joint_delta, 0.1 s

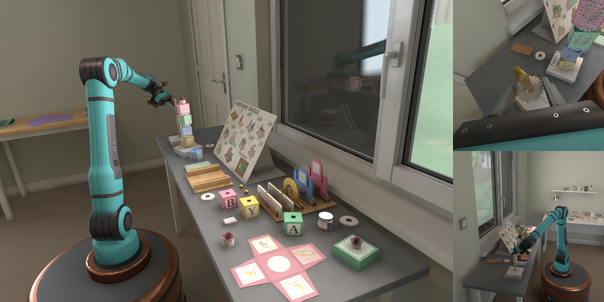R joints -56 12 95 -44 86 -71, 566 475 202, 50 -50 -71, -71 -71 0, 55. Base. Camera 1 -1142 553, 45 82 -35, 86 -50 -7

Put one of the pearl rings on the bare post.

R501513543499458539489 B500500500
